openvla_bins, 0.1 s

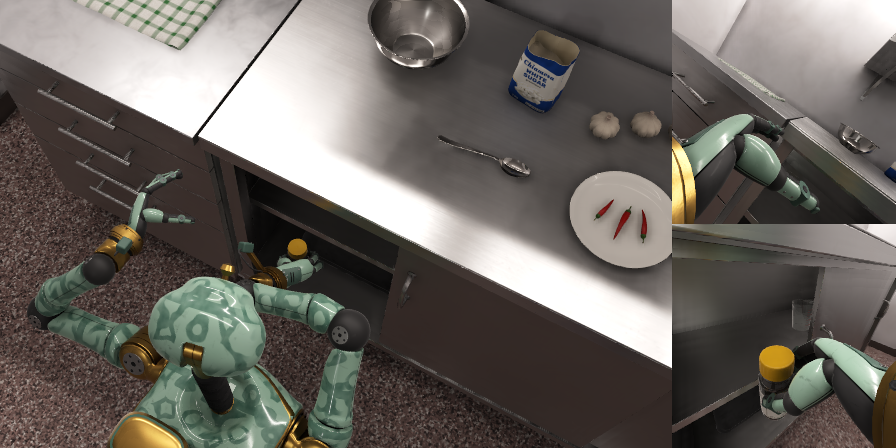R -77 68 1542, -6 -26 97, 100 -4 5, 36, tips 13 15 105, 18 63 105, 3 63 105. L -286 -50 1409, 94 -23 26, 32 88 -36, 81, tips 13 10 103, 18 -89 104, 3 -89 105. Camera 2114, 2 -46 -89

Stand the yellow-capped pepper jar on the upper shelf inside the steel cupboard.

128 131 135 128 128 128 66 128 128 128 128 128 128 128 128 128 128 131 134 128 128 128 255 128 128 128 128 128 128 128 128 128
